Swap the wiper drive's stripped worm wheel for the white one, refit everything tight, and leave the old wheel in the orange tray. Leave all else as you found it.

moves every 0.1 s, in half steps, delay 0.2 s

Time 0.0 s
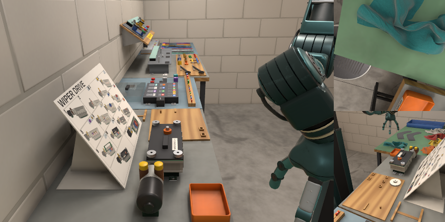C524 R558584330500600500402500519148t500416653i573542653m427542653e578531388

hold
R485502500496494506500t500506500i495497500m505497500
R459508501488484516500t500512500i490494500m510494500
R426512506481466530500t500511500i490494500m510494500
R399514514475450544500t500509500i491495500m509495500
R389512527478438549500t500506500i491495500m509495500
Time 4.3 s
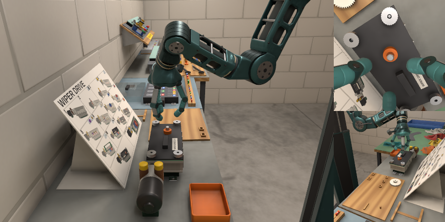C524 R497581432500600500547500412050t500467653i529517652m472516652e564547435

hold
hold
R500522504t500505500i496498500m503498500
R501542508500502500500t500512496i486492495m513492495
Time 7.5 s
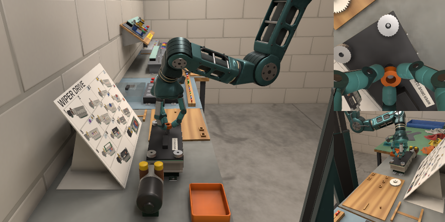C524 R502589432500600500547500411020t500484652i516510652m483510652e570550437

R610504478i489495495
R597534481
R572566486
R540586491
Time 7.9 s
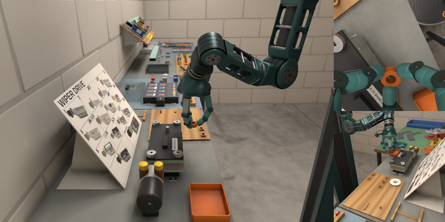C524 R521588428499600500547501412020t500484652i517510652m483510653e583553440

R512592497
R502588499
R500578500
R500558500i489495495
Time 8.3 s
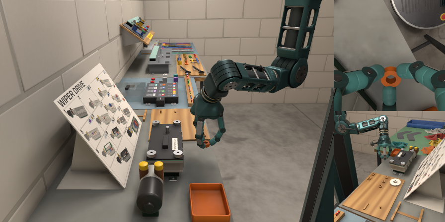C524 R529607427500600500547500412020t500484652i517510652m483510653e594554445

R500536500i489495495
R500516500i489495495
Ri489495495
Ri489496495
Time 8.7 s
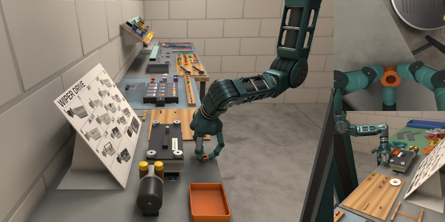C524 R529618427500600500547500412020t500484652i517510652m483510653e594554445

Ri489496495
Rt500505498i491497497m510495496
Rt500502499i497499499m503498499
Rt500499500i501500500m499500500
Rt500499500m499501500
Rt500498500i501501500m499501500
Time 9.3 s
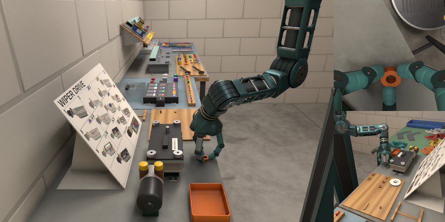C524 R529618426500600500547500412021t500484652i517510652m482510653e594554445

Rt500498500i502501500m498501500
Rt500493500i505503500m495503500
Rt500491500i507504500m492505499
Rt500492500i505503500m494503500
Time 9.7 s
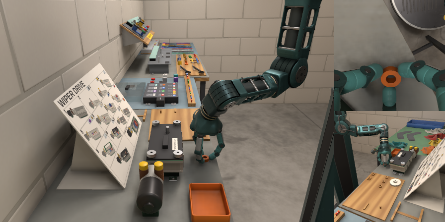C524 R529618427500600500547500412026t500481652i519511653m480511653e594554445

Rm498501500
R500496500
R500478500
R500456500
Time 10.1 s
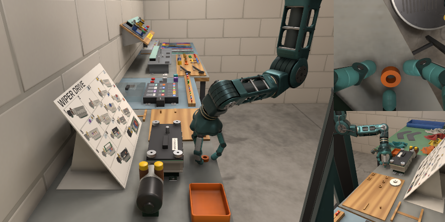C524 R529618427500600500547500412041t500472652i525514653m474515653e594554445

R500428500
R497406503
R488398512499504498500
R472404526499512498500
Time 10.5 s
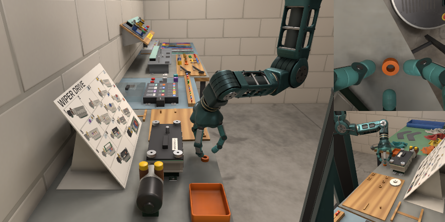C524 R529606427500600500547500412041t500471652i525514653m475514653e594554445

R447434548500524500500
R426468565502532499500
R423492569502534499500
R430498564502532499500
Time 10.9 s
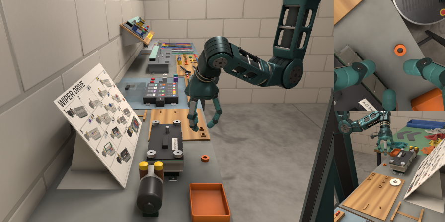C524 R521589434500600499536499407041t500471652i525514653m475514653e583553441

R448500547500524500500
R469500529501514502500
R488500512
R496498502503502501500
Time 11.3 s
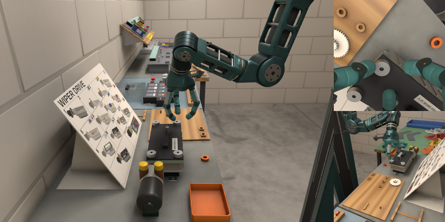C524 R508588445501600499517499402041t500471652i525514653m475514653e573551441

hold
R500500500500500500500
R500504500
R500518500
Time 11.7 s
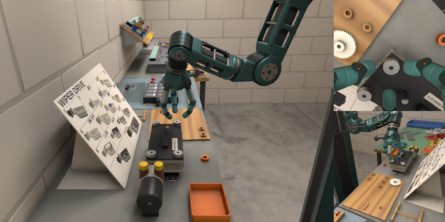C524 R507588447500600500514500401041t500471652i525514653m475514653e571550441

R502532499
R502534499
R500526500
R500514500
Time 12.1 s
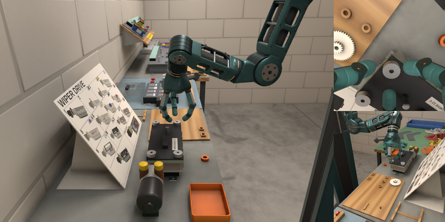C524 R507592447500600500515500401041t500471652i525514653m475514653e572550441

hold
hold
hold
Rt500505500i496497500m505497500
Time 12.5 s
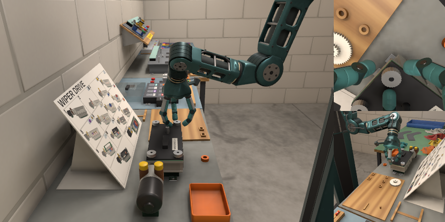C524 R507595447500600500515500401041t500471652i525514653m475514653e573551441

hold
Rt500505500i495497500m505497500
Rt500505500i495497500m505497500
Rt500505500i495497500m505497500
Rt500505500i495497500m505497500
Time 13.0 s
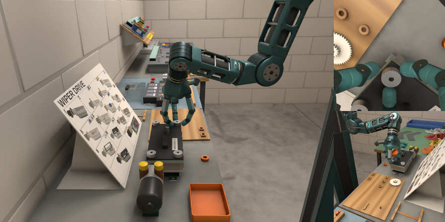C524 R507595447500600500515500401030t500477652i520512653m480512653e573551441

Rt500505500i499500500m501499500
Rt500505500i500500499
Rt500501499i496498498m504498498
Rt500510494i482490491m517490491
